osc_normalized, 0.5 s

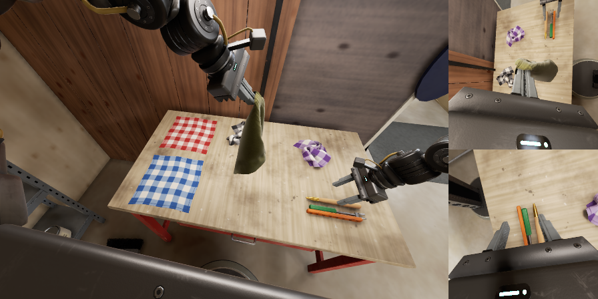R 460 -337 979, 0 42 -91, 100 1 0, 60. L 504 18 1290, 30 -54 -79, -89 14 -44, 2. Base. Camera 125 14 1539, 63 12 -77, 18 -98 0

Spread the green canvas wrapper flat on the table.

[0.000, 0.000, 0.000, 0.000, 0.000, 0.000, -0.10, 0.001, 0.009, -0.021, 0.321, -0.179, -0.365, 1.00, 0.000, 0.000, 0.000]
